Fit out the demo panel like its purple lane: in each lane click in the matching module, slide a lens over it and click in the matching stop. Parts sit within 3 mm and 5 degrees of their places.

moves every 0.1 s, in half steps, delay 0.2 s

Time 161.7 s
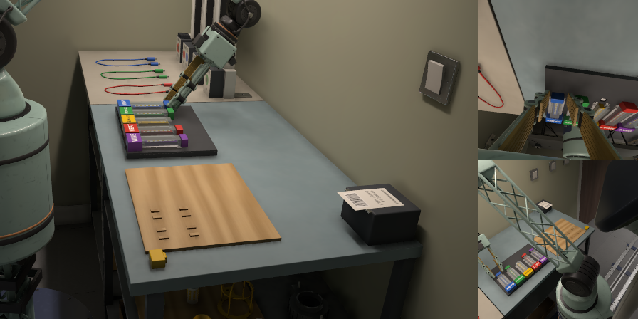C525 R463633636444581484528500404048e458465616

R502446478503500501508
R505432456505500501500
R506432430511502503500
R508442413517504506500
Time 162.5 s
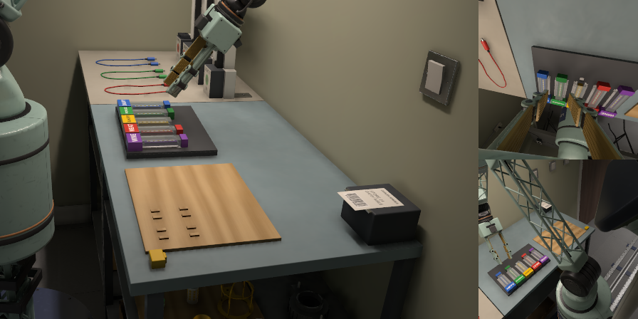C525 R465613612442581502523518404056e451447587

R508482405525506500500
R508488408524506498500
R507490411522506494500
R508492413521504493500
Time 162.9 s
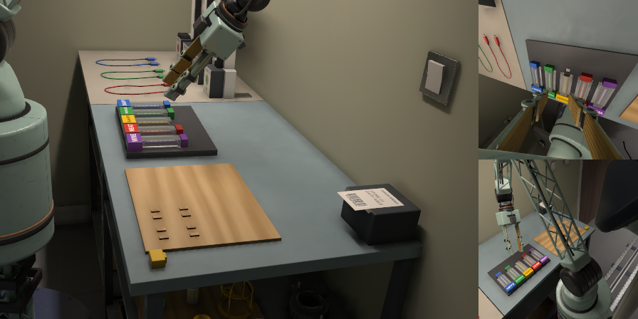C525 R466609592443579522518538409056e450443565

R508492413520504491500
R510496412520506491500
R507496411521506488500
R507498411520506486500
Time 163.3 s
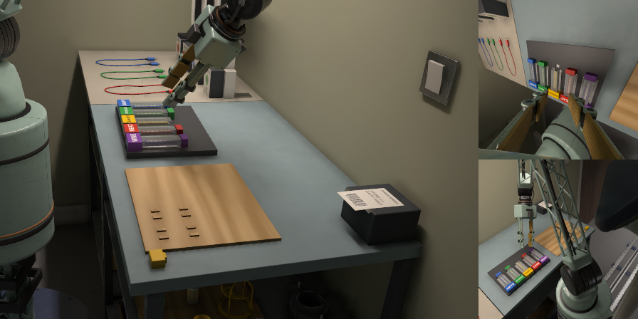C525 R468607573450578538516552416056e448441545

R507498411518508483500
R510500409517508481500
R509500407516508479500
R510502409515508478500
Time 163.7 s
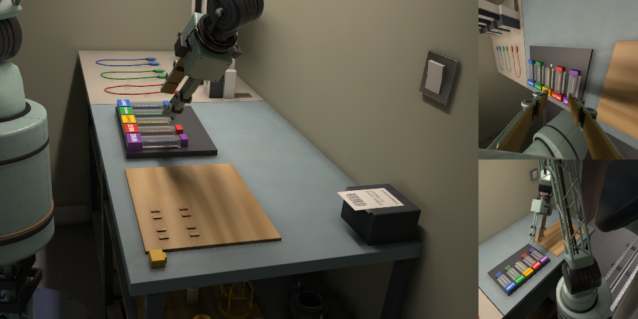C525 R469607554463576554518563424056e444441526

R508502408514508476500
R508504405511508475500
R509504403510510473500
R510504400509512472500
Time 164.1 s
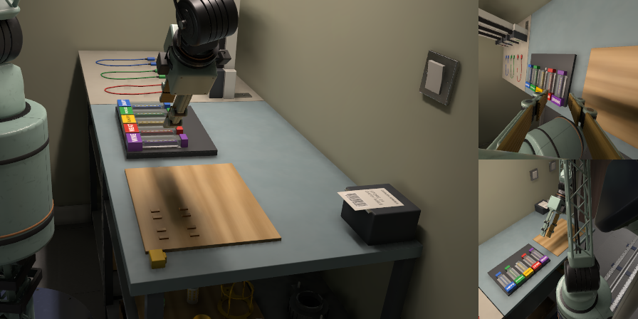C525 R471607534480573565525568431056e437442508

R511506397506512469500
R511506395503512468500
R509506391500512468500
R511508390497514467500
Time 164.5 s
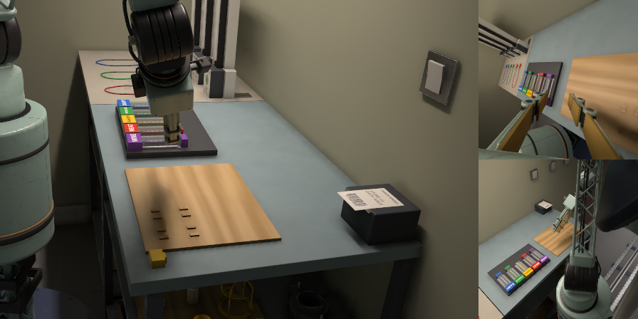C525 R473608513503571571534566433056e429444490

R513510389495516466500
R513510389492516466500
R512508387489516465500
R511508390486516467500
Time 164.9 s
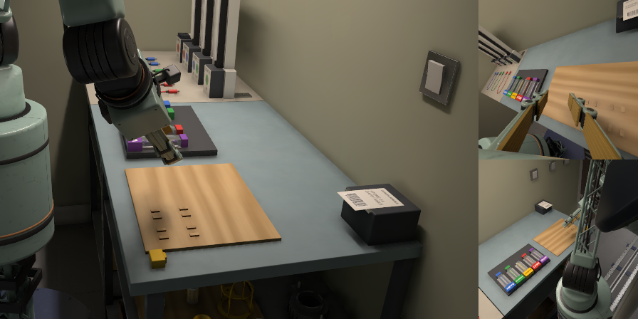C525 R475609489527568568542555428056e418447475

R513510389483518470500
R513512389481518471500
R512512387480518472500
R512512387476518474500
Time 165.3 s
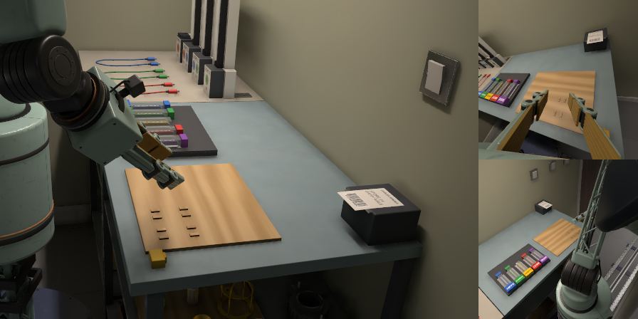C525 R477611466550565557544538418056e409450463

R513512389474518475500
R513512389474518478500
R513514389474518483500
R513514401476516486500
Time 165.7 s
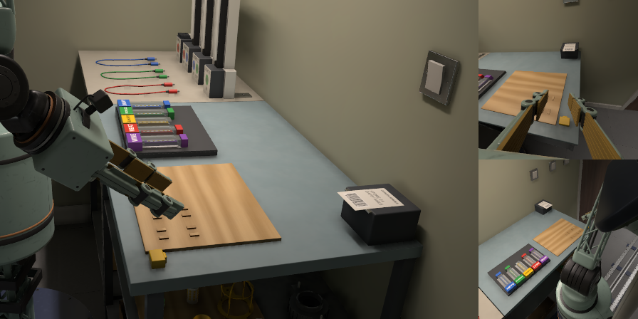C525 R478613442567563540539517410056e402454454

R511512413481514490500
R510508432487510494500
R507506452492508498500
R505504472
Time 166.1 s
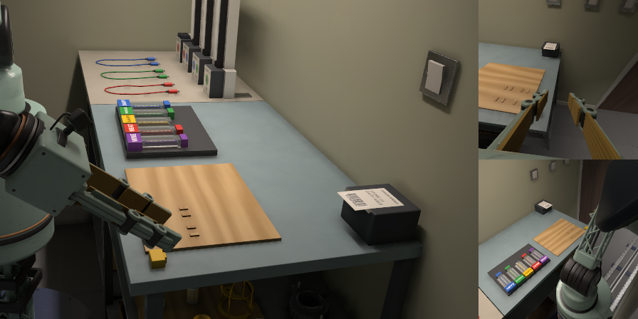C525 R480616423574562527533502406056e399458449

R504500491497502499500
hold
R501500502
hold
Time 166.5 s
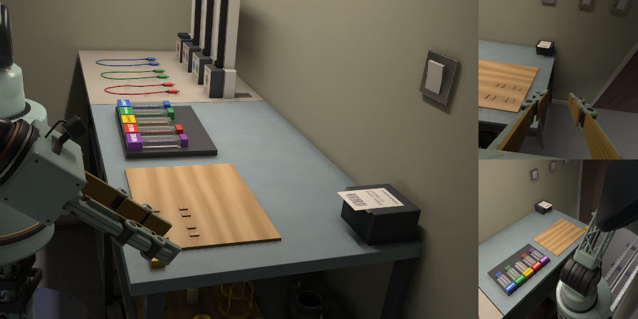C525 R480616420575562525531501405056e399459448

hold
B501500500
B509503500
B523508500
B538513499
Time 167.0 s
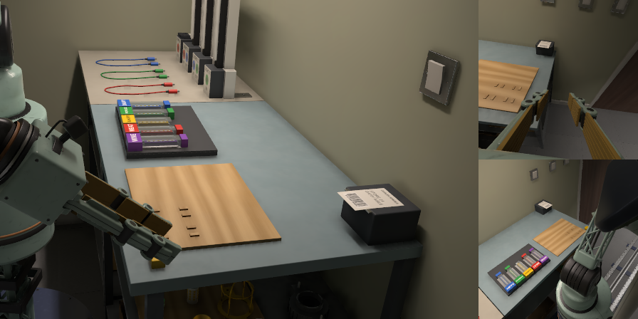C525 R480616420575562525531500405056e398459449

B546516499
R500500500 B546516499
B537513500
B521508500
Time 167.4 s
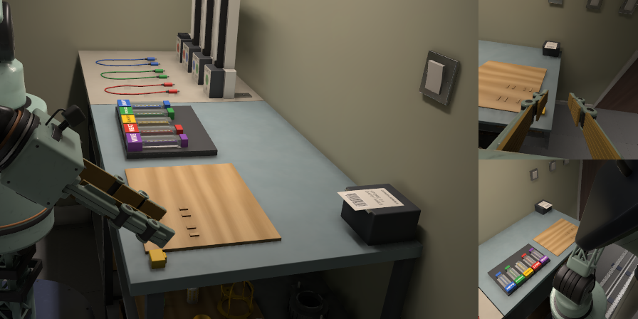C525 R475616436575562525531500405056e392459466

hold
hold
hold
R500498500500500500500
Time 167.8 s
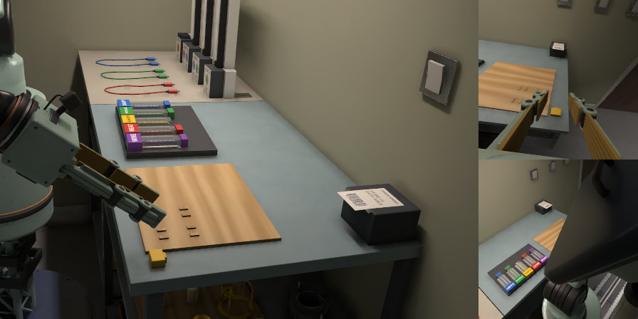C525 R472616444575562524530500405056e390458472

R500500500
hold
hold
hold
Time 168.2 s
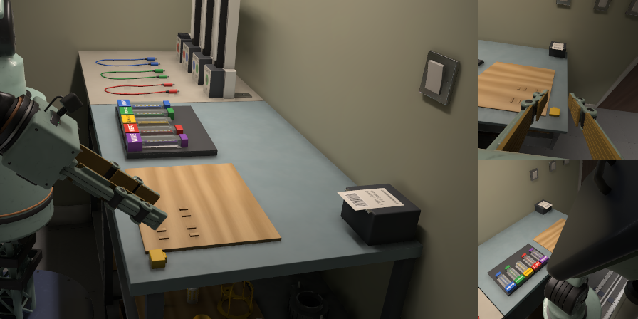C525 R472616443575562524530500405056e390458472

R501520502
R501542502
R503562501
R501566502
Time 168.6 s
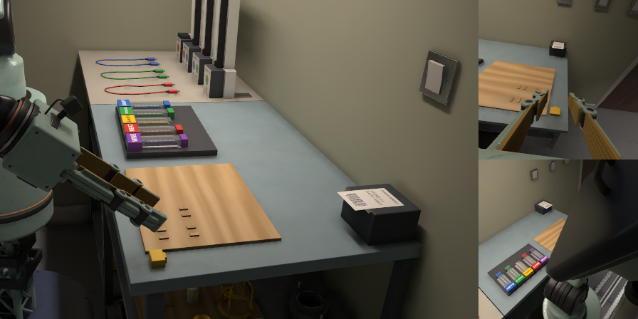C525 R472621443575562524531500405056e392461469

R501554502
R498536501
R498518501
hold
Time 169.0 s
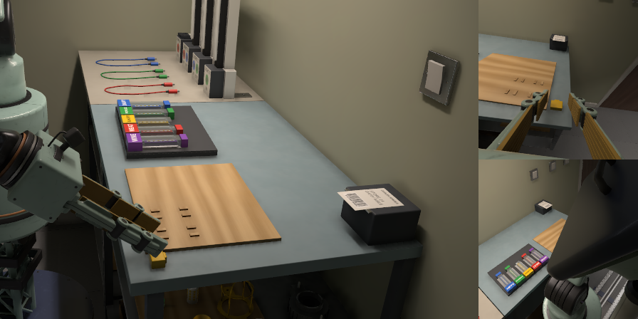C525 R473632444575561524531500405056e394470462

hold
hold
R500510500
R500522500500498500500
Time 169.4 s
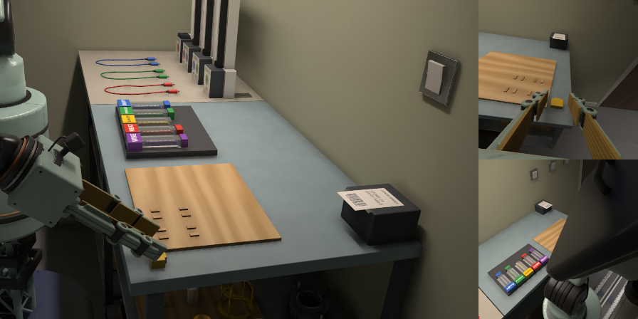C525 R473633444575562524530500405056e395470461

R499524498
R499518498
R498510501
R500506500
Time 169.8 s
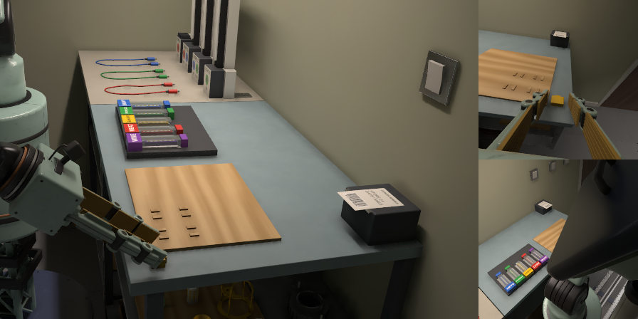C525 R472637443575561525531500405056e395473459

hold
hold
R500500500498500501460
R500500500498500501460
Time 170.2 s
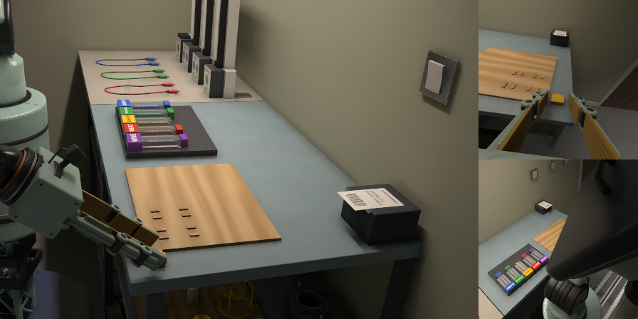C525 R472638444575561525531500405056e396474458

R501500502500500500460
R500500500500500500460
R500500500500500500464
hold
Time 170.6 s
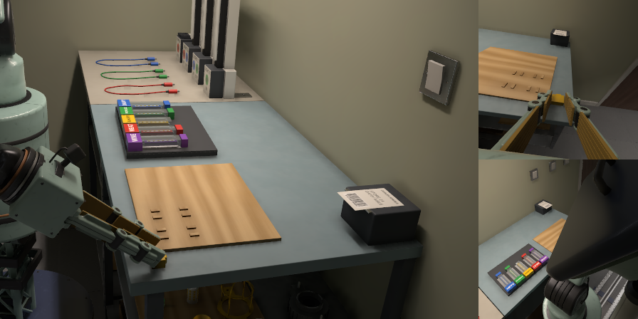C525 R472638444575562524531500405035e396474459

hold
hold
R500490500
R501478502
R500464509
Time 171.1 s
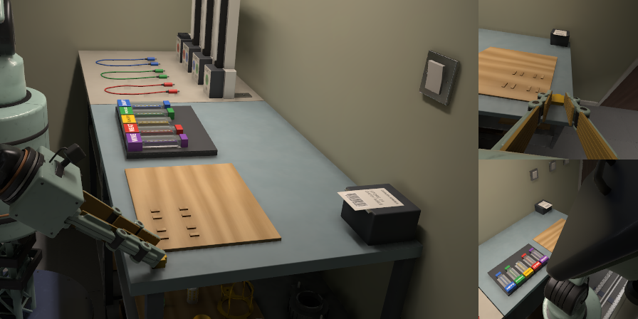C525 R472637444575562524531500405035e396473459

R500456521499500503500
R500450548498500508500
R501450578496500514500
R503456597494500522500
